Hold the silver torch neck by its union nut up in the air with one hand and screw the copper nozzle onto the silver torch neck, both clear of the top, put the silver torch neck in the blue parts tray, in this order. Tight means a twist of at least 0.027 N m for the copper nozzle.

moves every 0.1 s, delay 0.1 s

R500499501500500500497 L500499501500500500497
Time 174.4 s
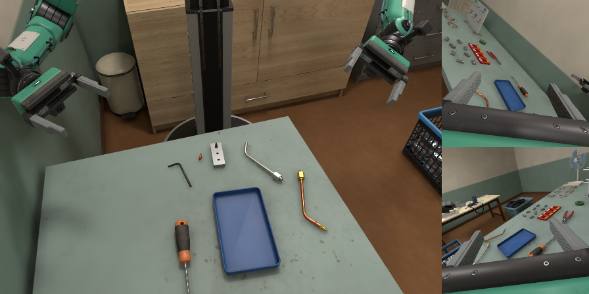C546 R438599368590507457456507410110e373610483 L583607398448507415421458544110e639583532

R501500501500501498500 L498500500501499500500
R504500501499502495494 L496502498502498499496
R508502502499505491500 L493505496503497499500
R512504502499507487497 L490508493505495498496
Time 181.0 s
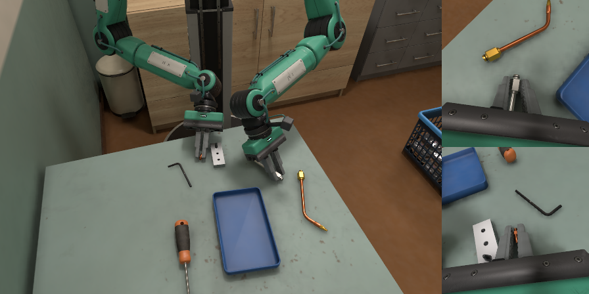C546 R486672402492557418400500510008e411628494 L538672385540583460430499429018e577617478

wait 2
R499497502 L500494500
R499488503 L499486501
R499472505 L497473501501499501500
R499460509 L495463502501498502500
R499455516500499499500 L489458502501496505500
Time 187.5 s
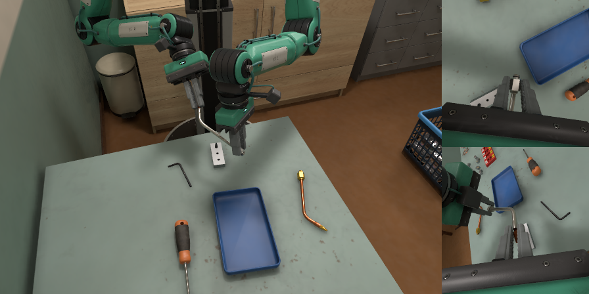C546 R486634413530560426409541497009e395624503 L511647386511597478455485412018e558617472

hold
R501499502499501500500
R501499502494503500500
R501500502489505500500
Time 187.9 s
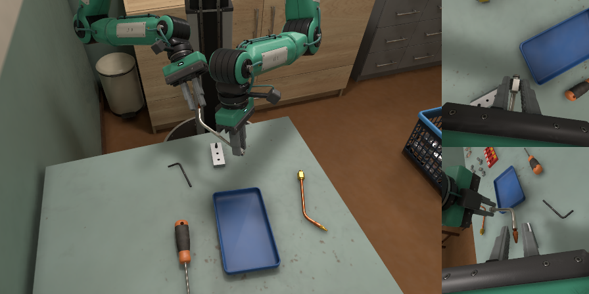C546 R486634413532558425411545497020e394624504 L511647386511597478454485412018e558617472

R501500503486507500500
R501500504485508500500
R501500504484508499500e523503536
R501500503484508499500
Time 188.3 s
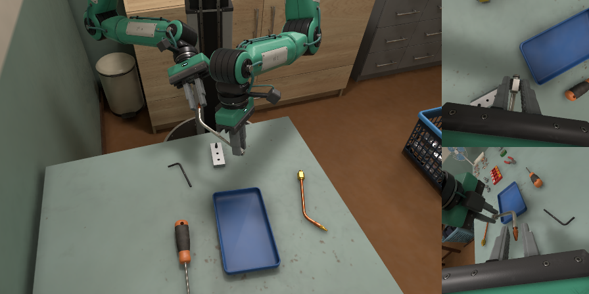C546 R486634413524542413411545497020e400626516 L511647386511597478454485412018e558617472

R501501503484508500500
R501500503484508500500
R501500503486506500500
R501499502489504500500
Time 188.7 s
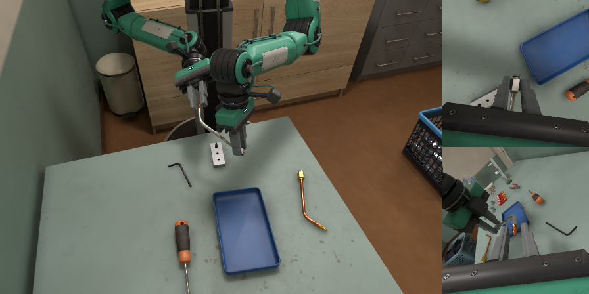C546 R486634414513520403411545498020e410626529 L511647386511597478454485412018e558617472

R500498501494503500500
R500499501
hold
hold
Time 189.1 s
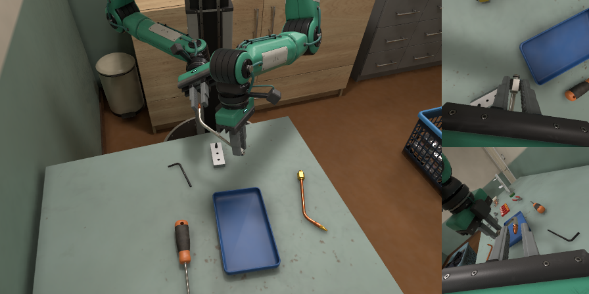C546 R486635414508510401411545497020e412627530 L511647386511597478454485412018e558617472

R499498500500500495487
R499497498501501486500
R499498499502503471500
R500499500503504458500
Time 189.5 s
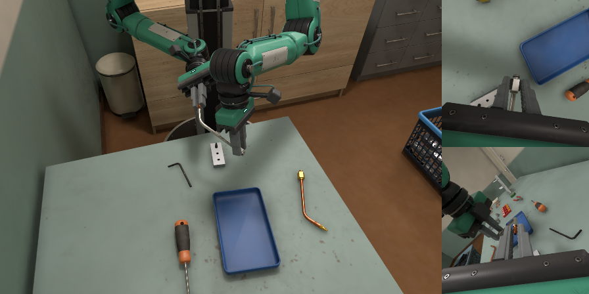C546 R486634414509510401416554498008e412627530 L511647386511597478455485412018e558617472

R500499501504505452500
R500499501504505452497
R501499501503505451500
R500499500503505451500
